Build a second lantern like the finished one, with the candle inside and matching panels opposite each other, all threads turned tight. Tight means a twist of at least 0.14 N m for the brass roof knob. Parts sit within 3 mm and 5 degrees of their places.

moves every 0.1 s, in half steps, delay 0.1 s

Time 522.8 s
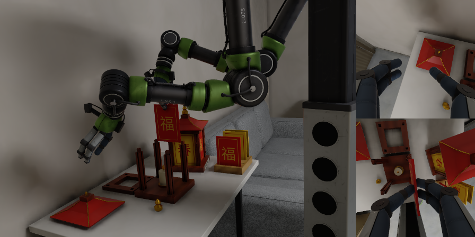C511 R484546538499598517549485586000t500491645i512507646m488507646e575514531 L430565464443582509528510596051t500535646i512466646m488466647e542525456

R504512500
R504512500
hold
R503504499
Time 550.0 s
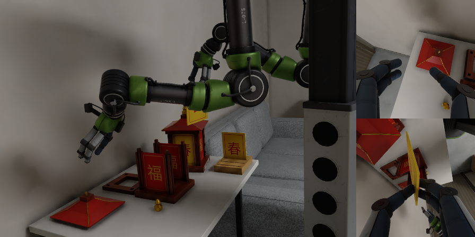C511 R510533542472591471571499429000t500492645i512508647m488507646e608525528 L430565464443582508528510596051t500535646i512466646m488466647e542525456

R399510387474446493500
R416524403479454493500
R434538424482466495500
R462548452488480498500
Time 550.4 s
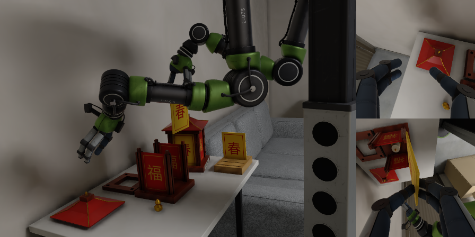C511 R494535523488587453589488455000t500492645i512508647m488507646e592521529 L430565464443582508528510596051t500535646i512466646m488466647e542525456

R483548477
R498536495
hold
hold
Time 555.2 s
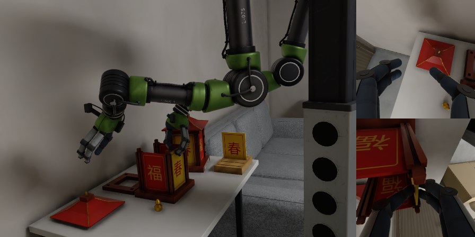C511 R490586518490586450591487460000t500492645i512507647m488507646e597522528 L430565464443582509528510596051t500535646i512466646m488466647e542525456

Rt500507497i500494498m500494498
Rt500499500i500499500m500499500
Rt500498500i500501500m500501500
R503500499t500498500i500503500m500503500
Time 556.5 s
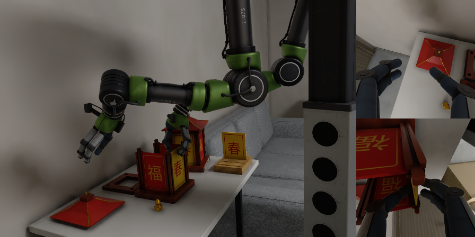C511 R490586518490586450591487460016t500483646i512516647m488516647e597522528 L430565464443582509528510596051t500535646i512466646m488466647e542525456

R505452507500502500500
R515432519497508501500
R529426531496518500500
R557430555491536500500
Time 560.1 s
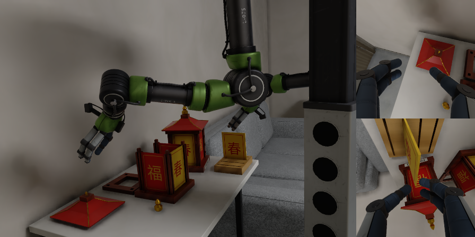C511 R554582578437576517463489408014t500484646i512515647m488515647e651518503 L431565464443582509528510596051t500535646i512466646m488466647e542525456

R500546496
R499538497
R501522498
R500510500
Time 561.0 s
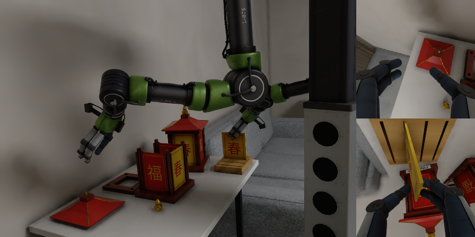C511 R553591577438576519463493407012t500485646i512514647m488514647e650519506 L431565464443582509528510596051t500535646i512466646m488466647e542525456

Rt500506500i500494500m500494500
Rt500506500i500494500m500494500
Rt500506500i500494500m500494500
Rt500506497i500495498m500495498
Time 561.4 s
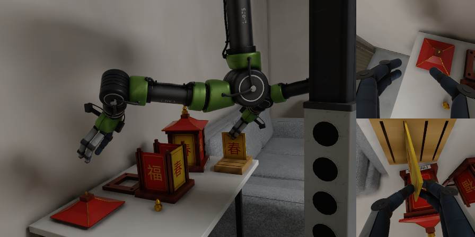C511 R553591577438576519463493407001t500491647i512508648m488508648e650519506 L431565464443582509528510596051t500535646i512466646m488466647e542525456

Rt500511494i500492495m500492495
Rt500515491i500489493m500488493
Rt500514492m500489494
Rt500514493i500488495m500488495
hold
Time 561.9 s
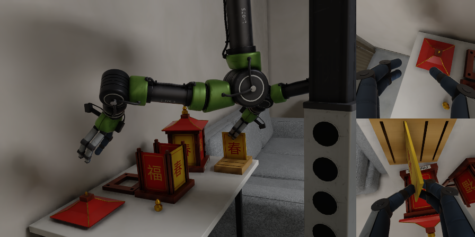C511 R553591577438576519463493407000t500492645i512508646m488508646e650519506 L431565464443582509528510596051t500535646i512466646m488466647e542525456

hold
R503474499
R499448497498498499500
R485422485493492501500
R468410471488484501500
R442402448481470501500
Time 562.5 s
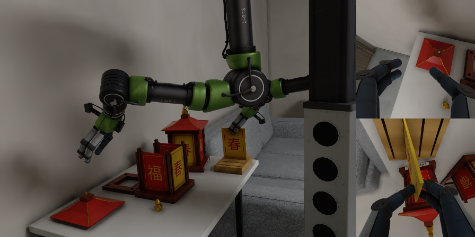C511 R552582576438577516465491407000t500492645i512508646m488508647e651518505 L431565464443582509528510596051t500535646i512466646m488466647e542525456

R421400431477458501500
R409400420475444500500
R405400415479432500500
R404400417486424501500
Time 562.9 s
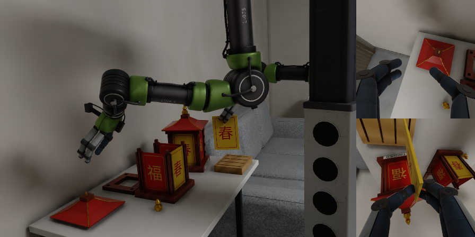C511 R539565564437577490489479403000t500492645i512508646m488508647e646521511 L431565464443582509528510596051t500535646i512466646m488466647e542525456

R406402422494418503500
R411404429502418508500
R417408435508418511500
R428418443511426513500
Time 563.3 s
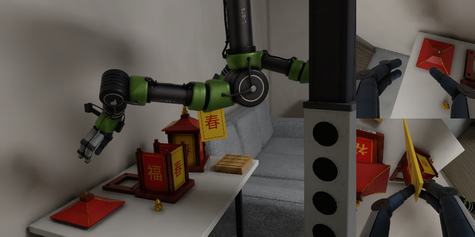C511 R523549550447575461534476409000t500492645i512508646m488508647e631525519 L431565464443582508528510596051t500535646i512466646m488466647e542525456

R440430454511436513500
R457446466510452512500
R470460475507464508500
R485476485503480506500
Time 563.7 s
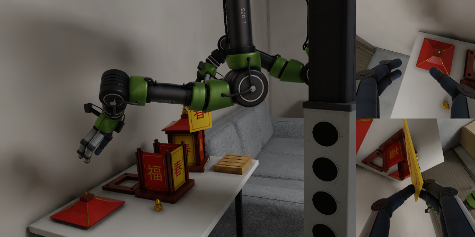C511 R513538542459575449565485426000t500492645i512508646m488508647e620526525 L430565464443582508528510596051t500535646i512466646m488466647e542525456

R495488493
hold
hold
hold
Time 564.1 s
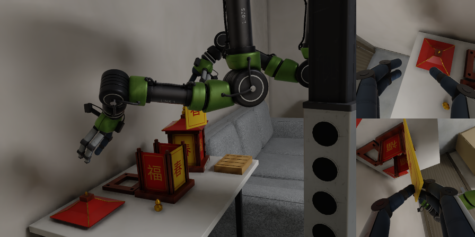C511 R512536541461575447570487430000t500492645i512508646m488508647e618525526 L431565464443582509528510596051t500535646i512466646m488466647e542525456

B501500501
B506500509
B516499523
B527499540
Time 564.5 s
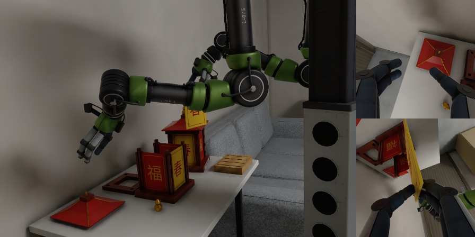C511 R510535540461575446571487431000t500492645i512508646m488508647e615525529 L430565461443582508526509596051t500535646i512466646m488466647e541525457

B537499554
B544500563
B548500568
Rt500513494i500487494m500487494 B548500569
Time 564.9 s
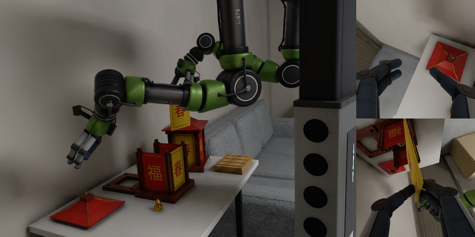C511 R490535539471575441582487444000t500492645i512508646m488508647e593525546 L424565448442582498510510599051t500535646i512466646m488466647e533525462

B545500565
B538500556
B529500544
B519499529
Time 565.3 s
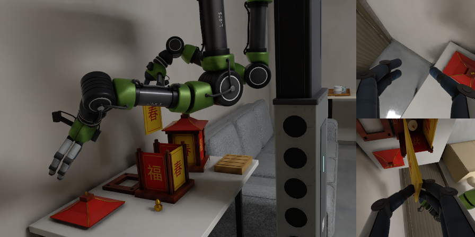C511 R466536534483575436591487460000t500492645i512507646m488507646e571525558 L418566432444582488492510599051t500535646i512466646m488466647e525525465

B508499512
hold
hold
R508514502 B501500501
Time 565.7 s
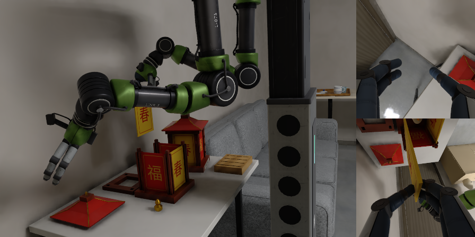C511 R463536532485575436592487463000t500492645i512507646m488507646e568525559 L419565429444582486488509599051t500535646i512466646m488466647e525525466

R503534504
R500544504
R502540505500502500500
R505524503
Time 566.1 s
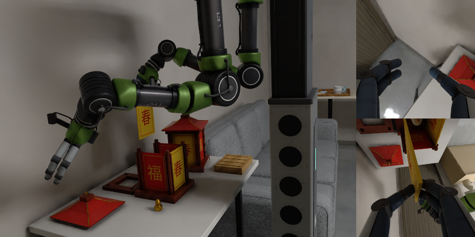C511 R463541532485575436592487463000t500492645i512507646m488507646e570526559 L418566429444582485488510599051t500535646i512466646m488466647e524525466

R508512502
R507502499
hold
hold
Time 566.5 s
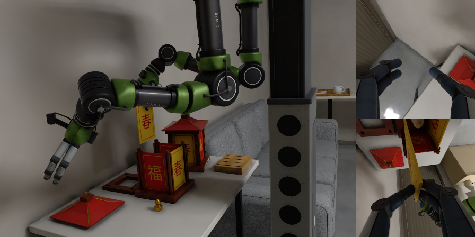C511 R464543532484575436592487462000t500492645i512507646m488507646e571525559 L419565429444582486488509599051t500535646i512466646m488466647e524525466

hold
hold
hold
hold
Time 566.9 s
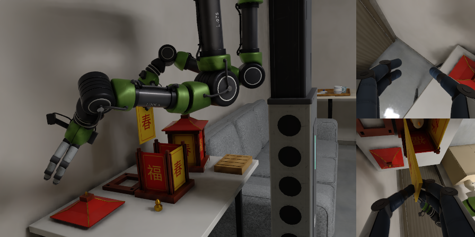C511 R463543532484575436592487462000t500492645i512507646m488507646e571525559 L418565429444582485488510599051t500535646i512466646m488466647e524525466

hold
hold
R504498500
hold
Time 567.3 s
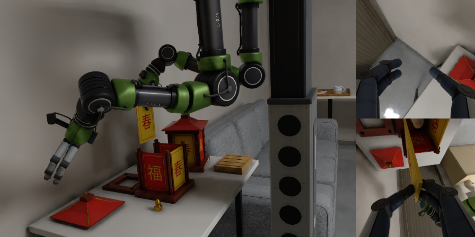C511 R464543532484575436592487462000t500492645i512507646m488507646e571525559 L418565429444582485488510599051t500535646i512466646m488466647e524525466

hold
R503502499
R501506498
R501510498
R498510499502498501500
R500512500
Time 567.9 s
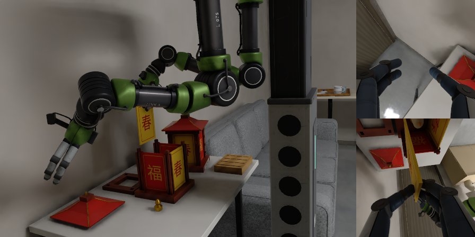C511 R464544532484575436592487462000t500492645i512507646m488507646e571525559 L418565429444582485488510599051t500535646i512466646m488466647e524525466

R500512500
R503514499500500500500
R503514499
R504516500
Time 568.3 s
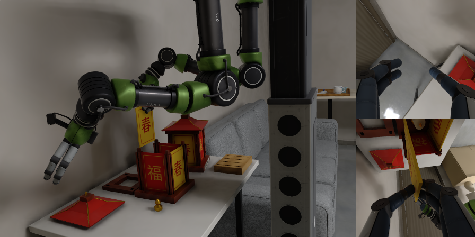C511 R463547532485575436592487463000t500492645i512507646m488507646e571525559 L418565429444582485488510599051t500535646i512466646m488466647e524525466

R504516500
R504516502
R502514501
hold
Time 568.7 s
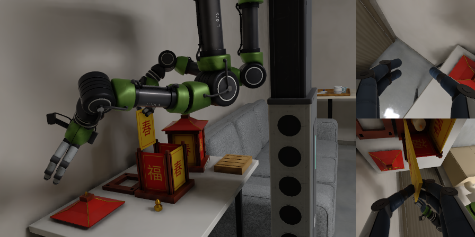C511 R463550532485575436592487463000t500492645i512507646m488507646e572525559 L418565429444582485488510599051t500535646i512466646m488466647e524525466

hold
hold
hold
R503514499
R503530499
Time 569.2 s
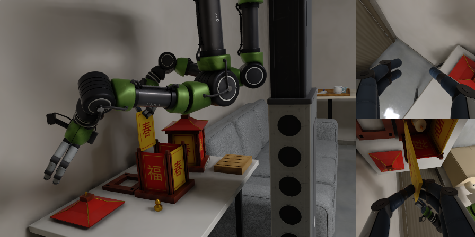C511 R463551532485575436592487463000t500492645i512507646m488507646e572525559 L418565429444582485488510599051t500535646i512466646m488466647e524525466

R503554499501502498500
R503570499
R502582501
R504588502
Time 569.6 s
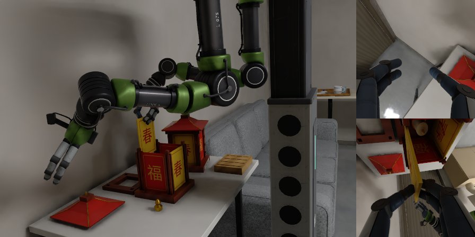C511 R463560532485576436592487462000t500492645i512507646m488507646e574525559 L418565429444582485488510599051t500535646i512466646m488466647e524525466

R504590502
R504588500
R503578499
R503566499
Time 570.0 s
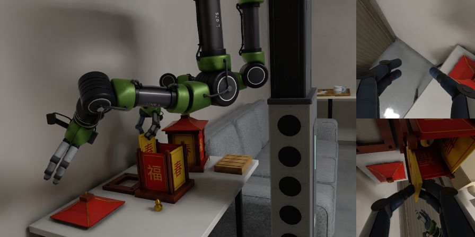C511 R463576532485576436592487462000t500492645i512507646m488507646e574525559 L418565429444582485488510599051t500535646i512466646m488466647e524525466

R502550501
R504536502
R504522502
R503516499
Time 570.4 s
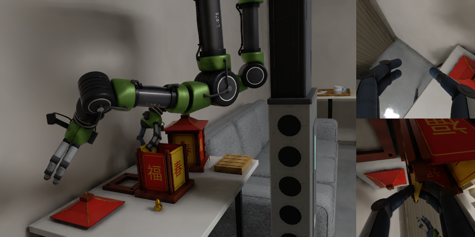C511 R463584532485576436592487462000t500492645i512507646m488507646e573525559 L418565429444582485488510599051t500535646i512466646m488466647e524525466

R503514499
R503512499
hold
hold
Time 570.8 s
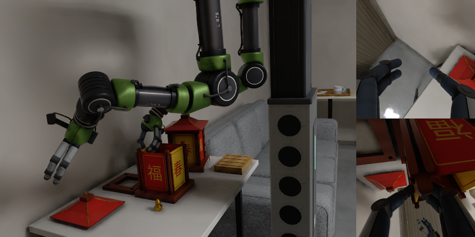C511 R463587532485576437592487462000t500492645i512507646m488507646e573525559 L418565429444582485488510599051t500535646i512466646m488466647e524525466

hold
Rt500506497i500493497m500493497
Rt500499500i500499500m500499500
Rt500499500i500502500m500502500
Rt500498500i500503500m500503500
Rt500497500i500504500m500504500
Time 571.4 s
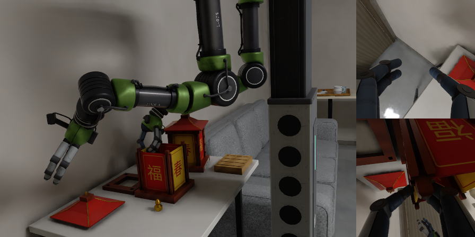C511 R463587532485576437592487462003t500489645i512509647m488509647e573525559 L418565429444582485488510599051t500535646i512466646m488466647e524525466

R502500501t500494500i500507500m500507500
hold
Ri500504500m500504500
hold
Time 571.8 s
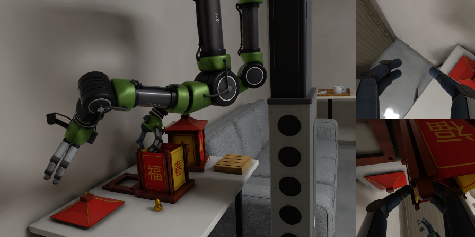C511 R463587532485576437592487462015t500484645i512516647m488516647e573525559 L418565429444582485488510599051t500535646i512466646m488466647e524525466

Rt500499500
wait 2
R504474505 L502506522503504495500
R505448512 L503516545506508489500
R513424527499502497500 L503528579510514481500
R518412546497504494500 L506536603513518475500
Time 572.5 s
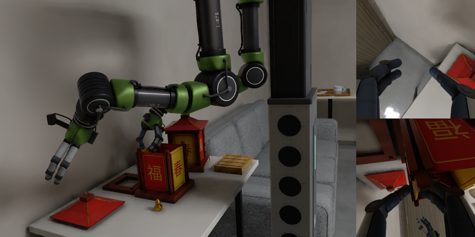C511 R463582533485576437591487462016t500483645i512516647m488516647e574525559 L418567433447584489491508599051t500535646i512466646m488466647e524525465

R533406574495508488500 L507542622515522472500
R545406599493512483500 L510546634514526469500
R555410618492516482500 L511546640510528469500
R562416626490518481500 L514546644508528468500
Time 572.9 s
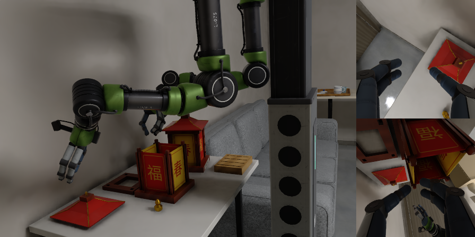C511 R469567546486575435588479457016t500483645i512516647m488516647e577525558 L419575454462592501505501600051t500535646i512466646m488466647e521525463

R569426630489524483500 L514544644505528469500
R575434631487528482500 L517544643504526471500
R580444629485532485500 L517544643503526474500
R584452627484536487500 L518542644499526477500
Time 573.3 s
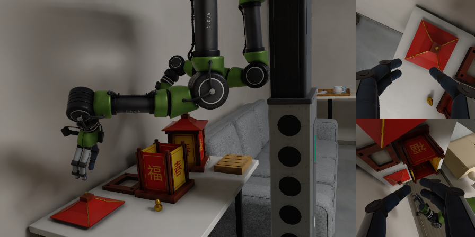C511 R480554568484572432578468447016t500483645i512516647m488516647e577525555 L422583479480598508521496598051t500535646i512466646m488466647e515525462

R588464624485540490500 L520542645497526480500
R590476621487544491500 L522542646494526481500
R594492616487546491500 L525544645492524485500
R599506612487548491500 L525544645491522486500
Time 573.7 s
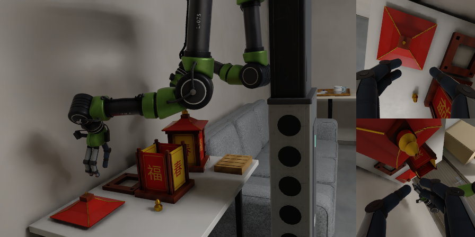C511 R494548589471567431562458433016t500483645i512516647m488516647e575525552 L425591504494600507535495594051t500535646i512466646m488466647e505525465

R604522606489552492500 L526550639491518491500
R609536602490556493500 L524554629492516494500
R615550595494562494500 L521558600494514499500
R619560591496566495500 L515558569496510500500
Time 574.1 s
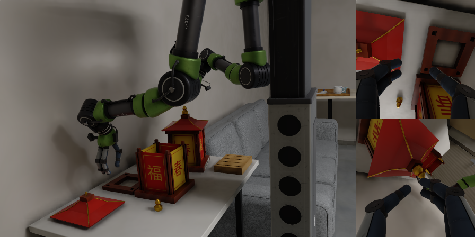C511 R511552608453564439537451421016t500483645i512516647m488516647e573525548 L430600527500600501545499590051t500535646i512466646m488466647e495522474

R623568584500570496500 L510552537
R624572578507572495500 L504542514
R624576569514576494500 L501524503
R623576563521576491500 L501512498
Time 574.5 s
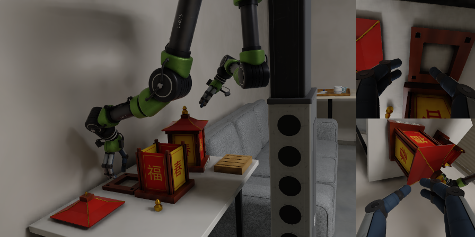C511 R531563623434565462501451413016t500483645i512516647m488516647e569524541 L431609534500600500547500588051t500535646i512466646m488466647e491520477

R619576553527576487500
R614572545534572484500
R602562534535564480500
R590552528534554479500
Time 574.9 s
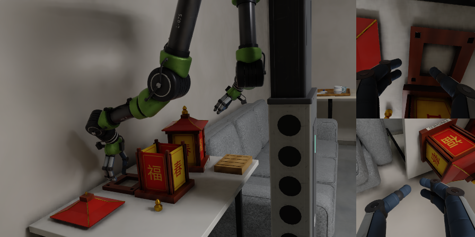C511 R550575633430572503461465415016t500483645i512516647m488516647e562521532 L431610534500600500548500588051t500535646i512466646m488466647e491520478

R569540519528540481500 L501498498
R552530512522528485500
R533518506512518490500
hold
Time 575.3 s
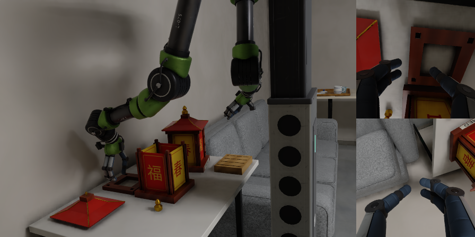C511 R562582637441575529440483422016t500483645i512516647m488516647e559519527 L431610534500600500547500588051t500535646i512466646m488466647e491520478

hold
R503502499501500498500
hold
hold
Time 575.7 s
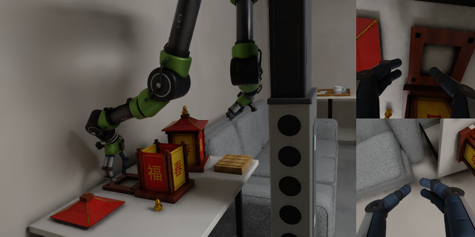C511 R563582638443576532437485424016t500483645i512516647m488516647e559519526 L431609534500600500547500588051t500535646i512466646m488466647e491520478

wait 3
R501500498
hold
hold
L501508498t500497500i500502500m500502500
L501518498t500489498i500508499m500509499
L501532498t500497500i500502500m500503500
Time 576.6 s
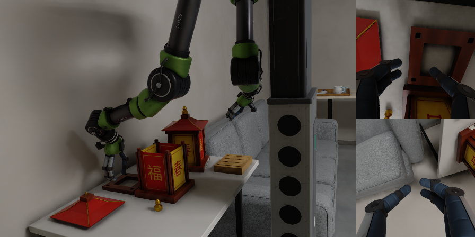C511 R563583638443576532438485423016t500483645i512516647m488516647e559519526 L431610534500600500548500588049t500533646i512467646m488467647e491520478

L501540498t500488497i500510498m500510498
L501544498t500502501i500500501m500499501
L501544498t500503501
L501538498m500496501
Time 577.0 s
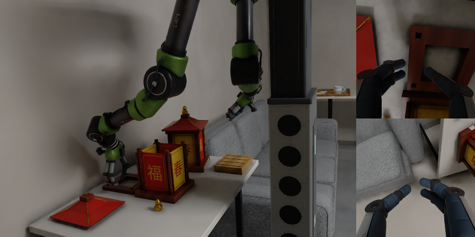C511 R563583638443576532438485423016t500483645i512516647m488516647e559519526 L431617534500600500547500588036t500526645i512473646m488473646e486518480

L503532499i500498500
L503522499
L503514499
hold
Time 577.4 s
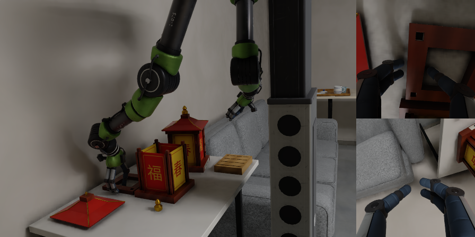C511 R563583638443576532437485423016t500483645i512516647m488516647e559519526 L431623534500600500547500588043t500530646i512471647m488470647e483516483

L501502498
hold
hold
hold
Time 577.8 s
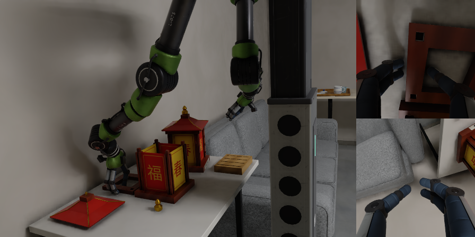C511 R563583637443576532438485423016t500483645i512516647m488516647e559519526 L431623534500600500547500588043t500530646i512470647m488471647e482516483

Lt500495500i500505500m500505500
hold
Lt500495500i500505500m500505500
Lt500495500i500505500m500505500
Lt500495500i500505500m500505500
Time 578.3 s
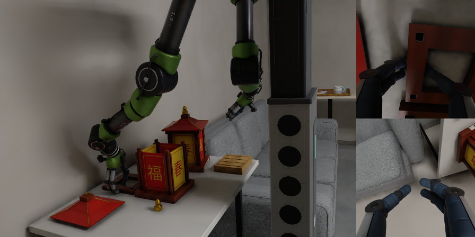C511 R563583638443576532438485423016t500483645i512516647m488516647e559519526 L431623534500600500547500588034t500526646i512475646m488475647e482516483

Lt500495500i500505500m500505500
Lt500499500i500499500m500502500
Lt500490497i500507498m500507498
Lt500480492i500515495m500514495
Lt500473487i500521492m500520492
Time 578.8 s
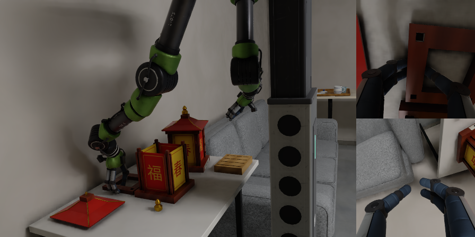C511 R563583638443576532437485423016t500483645i512516647m488516647e559519526 L431623534500600500547500588027t500522645i512478646m488478646e482516483

Lt500475488
L503500499t500475489i500521492m500521492
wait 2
L503490499
L503478499
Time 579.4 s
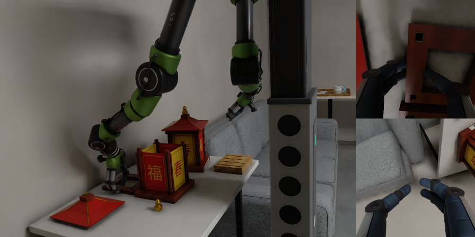C511 R563583638443576532437485423016t500483645i512516647m488516647e559519526 L431623534500600500548500588026t500521644i512478646m488478646e482516483

L502462501
L500446500501498498500
L497420501501496494500
L497394501500494491500
